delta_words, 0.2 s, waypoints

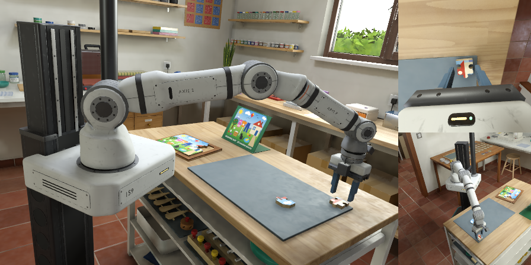R 507 459 867, -1 100 0, 58 1 -82, 50. Base. Camera 507, 2 31 95, 100 -8 0

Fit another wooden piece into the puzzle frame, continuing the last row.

R right 1 down 10 near 1 tipaway 0 B500500500
